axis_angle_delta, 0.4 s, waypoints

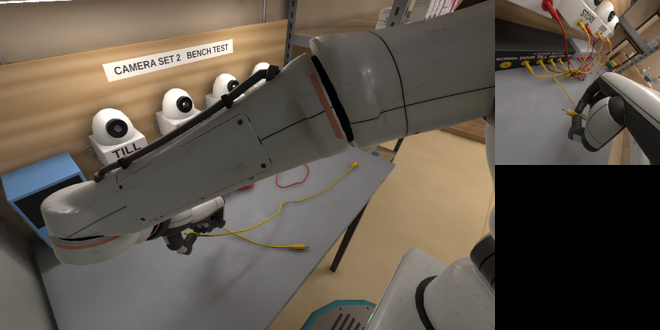R 542 257 882, -6 -12 -99, 40 -91 9, 0, tips 25 52 154, 26 78 156, 9 64 89, -14 61 79, -31 59 72. Base. Camera 240 401 1344, 55 -55 -63, -71 -71 0

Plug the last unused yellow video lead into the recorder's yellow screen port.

position: 8.8 3.8 -5.1; rotation: -0.05 -0.88 -0.48 26.0; thumb: 0.3 2.5 -1.4; index: 0.5 -2.3 -1.5; middle: 0.0 0.0 -0.1; ring: 0.0 0.0 0.0; little: 0.1 0.1 0.0
base: 0.0 0.0 0.0
